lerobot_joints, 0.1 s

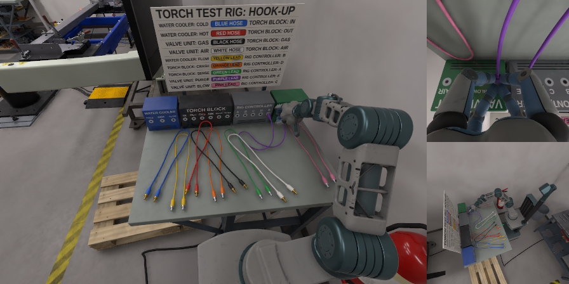R joints 84 -69 38 88 -11 10 -54, 690 -265 88, 70 0 -71, 50 71 49, 9, tips 0 -19 156, 18 0 155, 0 9 151, -10 0 152. Torso joints 577. Base. Head -6 49. Camera 18 155 687, 66 -7 -75, -10 -100 0
{"j1.pos": 84.0, "j2.pos": -69.1, "j3.pos": 38.0, "j4.pos": 88.1, "j5.pos": -10.7, "j6.pos": 10.3, "j7.pos": -54.1, "grip.pos": 6, "thumb_x.pos": 0.0, "thumb_y.pos": -19.2, "thumb_z.pos": 155.6, "index_x.pos": 18.3, "index_y.pos": 0.0, "index_z.pos": 155.4, "middle_x.pos": 0.0, "middle_y.pos": 9.2, "middle_z.pos": 151.3, "ring_x.pos": -10.5, "ring_y.pos": 0.0, "ring_z.pos": 151.8, "t1.pos": 576.9, "forward.pos": 0.0, "left.pos": 0.0, "turn_left.pos": 0.0, "pan.pos": -5.7, "tilt.pos": 48.6}

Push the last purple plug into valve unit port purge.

{"j1.pos": 83.2, "j2.pos": -68.4, "j3.pos": 38.5, "j4.pos": 87.1, "j5.pos": -10.5, "j6.pos": 10.8, "j7.pos": -53.9, "grip.pos": 0, "thumb_x.pos": 0.0, "thumb_y.pos": -9.7, "thumb_z.pos": 151.3, "index_x.pos": 0.8, "index_y.pos": -1.0, "index_z.pos": 145.7, "middle_x.pos": 0.0, "middle_y.pos": 1.9, "middle_z.pos": 146.5, "ring_x.pos": -3.3, "ring_y.pos": 0.0, "ring_z.pos": 147.7, "t1.pos": 576.9, "forward.pos": 0.1, "left.pos": 0.0, "turn_left.pos": 0.0, "pan.pos": -5.8, "tilt.pos": 48.6}
